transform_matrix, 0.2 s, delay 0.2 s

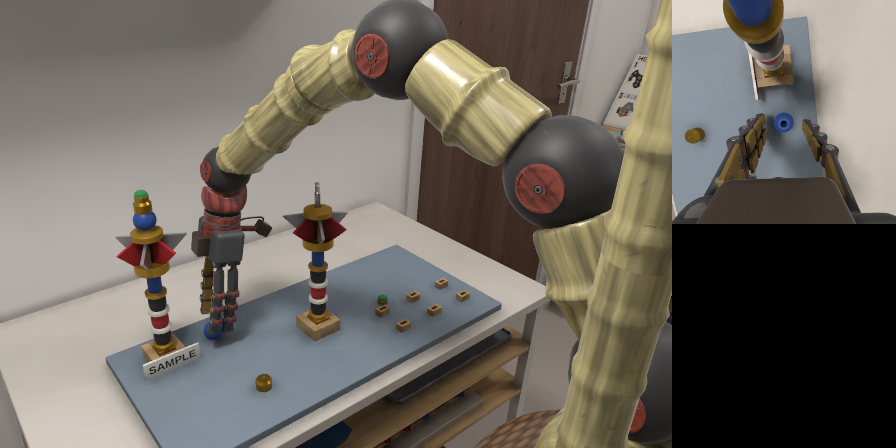R 680 207 848, 1 17 -99, 100 -2 0, 59. Base. Camera -172 520 1471, 74 -51 -44, -56 -83 1
matrix: 0.023 1.000 0.007 0.680 0.985 -0.024 0.168 0.207 0.169 0.003 -0.986 0.848; gripper: 0.059
base: 0.000 0.000 0.000

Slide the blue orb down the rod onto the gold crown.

matrix: 0.023 1.000 0.007 0.680 0.985 -0.024 0.169 0.208 0.169 0.003 -0.986 0.824
